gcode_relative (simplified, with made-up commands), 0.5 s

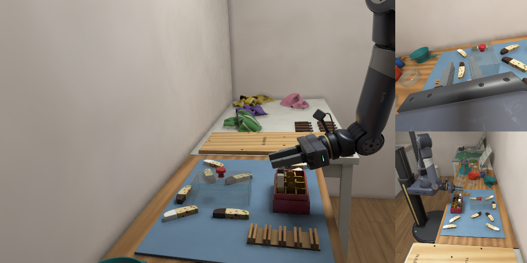R 464 -158 157, 94 26 -22, 28 -96 4, 34. Base. Camera 360 604 463, 37 -89 -27, -93 -36 -8

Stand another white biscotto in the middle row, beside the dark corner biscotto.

G91 G1 X97.2 Y47.3 Z-8.3 A3.8 B14.6 C29.0 S42.1
